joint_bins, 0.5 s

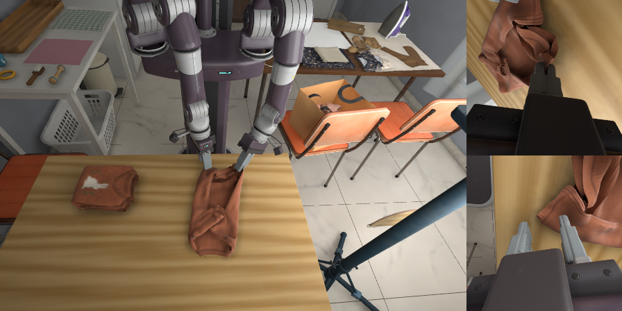R joints -32 25 68 77 6 -3 -86, 359 -3 816, 18 11 -98, 91 36 21, 42. L joints 7 25 72 83 -56 -36 -100, 402 120 839, 39 -45 -81, -38 72 -58, 3. Torso joints 775. Base. Camera 900 8 1528, -62 11 -78, 7 99 8

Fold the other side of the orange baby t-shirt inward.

128 144 132 110 118 125 139 113 128 129 127 128 127 128 129 3 128 128 128 128
